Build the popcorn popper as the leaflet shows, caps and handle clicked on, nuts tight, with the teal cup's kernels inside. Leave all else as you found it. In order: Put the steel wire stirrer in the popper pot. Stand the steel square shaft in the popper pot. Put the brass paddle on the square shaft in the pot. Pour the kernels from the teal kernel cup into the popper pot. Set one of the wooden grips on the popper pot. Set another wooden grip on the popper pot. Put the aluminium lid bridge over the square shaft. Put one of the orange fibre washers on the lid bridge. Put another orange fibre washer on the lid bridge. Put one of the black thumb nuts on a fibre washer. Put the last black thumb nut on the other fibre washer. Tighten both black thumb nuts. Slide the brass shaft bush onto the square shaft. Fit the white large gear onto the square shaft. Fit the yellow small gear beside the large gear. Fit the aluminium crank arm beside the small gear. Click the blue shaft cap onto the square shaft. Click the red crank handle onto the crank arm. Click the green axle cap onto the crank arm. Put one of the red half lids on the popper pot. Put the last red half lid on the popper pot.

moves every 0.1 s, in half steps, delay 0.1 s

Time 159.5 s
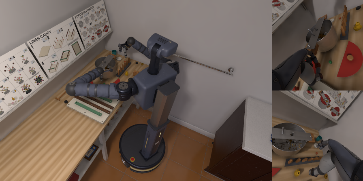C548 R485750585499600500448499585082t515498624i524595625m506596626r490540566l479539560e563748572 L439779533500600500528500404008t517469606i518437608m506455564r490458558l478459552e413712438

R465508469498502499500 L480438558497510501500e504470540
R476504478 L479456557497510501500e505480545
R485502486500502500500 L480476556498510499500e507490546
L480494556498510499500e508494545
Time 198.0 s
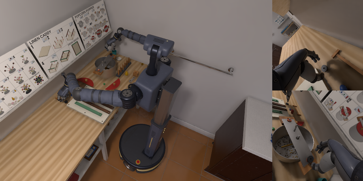C548 R454762616500600500403500476042t515518624i524575626m506575626r490540566l479539559e546718587 L367797480500600500567500575046t515483625i524423626m506423625r491460566l479461559e423723432

R500508500500470500500t500501500m500499500
R500508500500476500500
R500508500500480500500t500498500i500501500m500502500
R500510500501486498500t500498500
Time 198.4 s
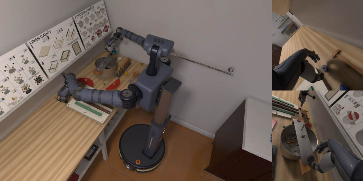C548 R454763616500600500408500460039t515520624i524574626m506574626r490540566l479539559e541719585 L367797480500600500567500575046t515483625i524423626m506423625r491460566l479461559e423723432

R500510500499490497500
R500508500
R500502500500498500500
hold
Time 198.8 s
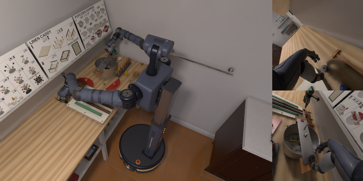C548 R454765616501600500411500454042t515518624i524575626m506576626r490540566l479539559e536719583 L367797479500600500567500575046t515483625i524423626m506423625r491460566l479461559e423723432

hold
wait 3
L499500497
R500500500
hold
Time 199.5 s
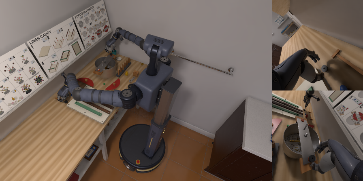C548 R454765616501600500411500454042t515518624i524575626m506576626r490540566l479539559e536719583 L367797479500600500567500575046t515483625i524423626m506423625r491460566l479461559e423723432

hold
L500512500
L502522501
L502534501
L502540501
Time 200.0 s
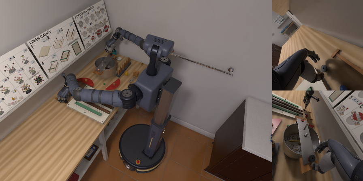C548 R454765616501600500411500454042t515518624i524575626m506576626r490540566l479539559e536719583 L367800479500600500566500575046t515483625i524423626m506423625r491460566l479461559e423726433

L500538500
L500530500t500496500i500504500m500504500
L500520500i500502500m500502500
L502514501t501486498i500507499m500506498r499500498l500500498
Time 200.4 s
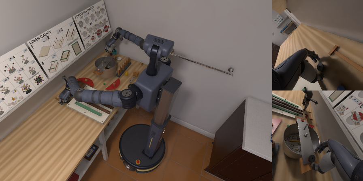C548 R454765616501600500411500454042t515518624i524575626m506576626r490540566l479539559e536719583 L367807479500600500566500575044t515483625i524423626m506424625r491460566l479461559e424729434

L500508500t500496499i500502499m500502499r499500500l501500500
L500502500t500489498i500507499m500507499r500500498l500500499
Lt499506501i500499501m500499501r500500501l500500501
Lt499501501i500501501m500501501l500500501
